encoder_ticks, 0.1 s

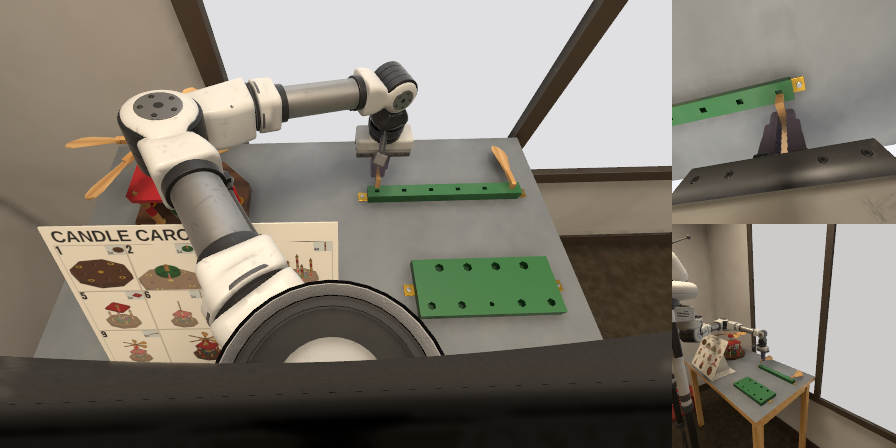R joints -39 91 100 106 93 80 112, 712 -114 73, 1 1 -100, 0 100 1, 9. Torso joints 663. Base. Head -2 60. Camera 236 -2 658, 50 -2 -87, -3 -100 0
1607,3078,3189,3257,3106,2958,3326,9,663,0,0,2048,2026,2731

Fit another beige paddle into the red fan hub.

1580,3120,3139,3279,3055,2994,3325,0,662,0,0,2048,2026,2730
